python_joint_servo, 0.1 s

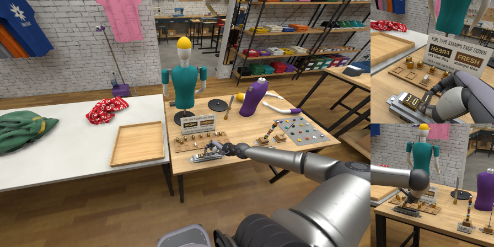R joints 125 83 19 112 -68 -6 17, 448 -234 63, 5 61 -79, 100 -9 0, 7, tips 13 25 104, 13 52 105, 6 37 53, -9 36 47. Torso joints 788. Camera 128 -24 663, 67 -19 -72, -27 -96 0
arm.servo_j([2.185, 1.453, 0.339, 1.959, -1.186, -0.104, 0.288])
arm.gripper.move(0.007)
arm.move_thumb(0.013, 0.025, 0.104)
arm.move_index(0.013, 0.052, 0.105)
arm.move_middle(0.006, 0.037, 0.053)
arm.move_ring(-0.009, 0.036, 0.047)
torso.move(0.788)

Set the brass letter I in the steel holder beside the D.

arm.servo_j([2.153, 1.441, 0.352, 1.959, -1.171, -0.082, 0.275])
arm.gripper.move(0.000)
arm.move_thumb(0.015, 0.041, 0.099)
arm.move_index(0.016, 0.037, 0.100)
